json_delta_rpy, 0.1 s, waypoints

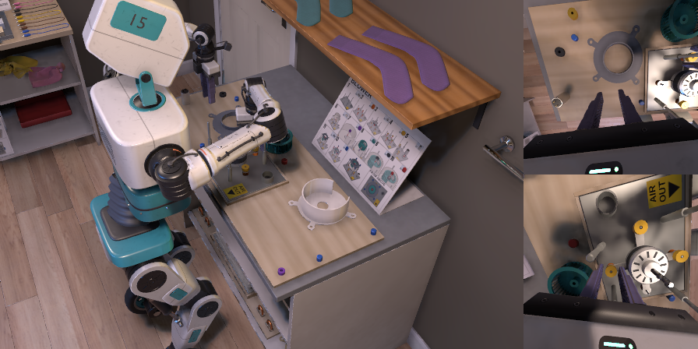R 448 83 861, 0 0 -100, -93 36 0, 36. L 380 330 946, 0 0 -100, 6 -100 0, 37. Base. Camera -227 -1247 2142, 34 64 -69, 89 -46 0

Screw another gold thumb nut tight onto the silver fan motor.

{"right": {"position": {"x": -0.6, "y": 0.3, "z": 0.4}, "rotation": {"roll": 0.0, "pitch": 0.0, "yaw": 15.8}}, "left": {"position": {"x": -0.2, "y": -1.1, "z": 0.6}, "rotation": {"roll": 0.2, "pitch": -0.1, "yaw": -0.4}}, "base": {"forward": -0.2, "left": 0.0, "turn_left": 0.0}}
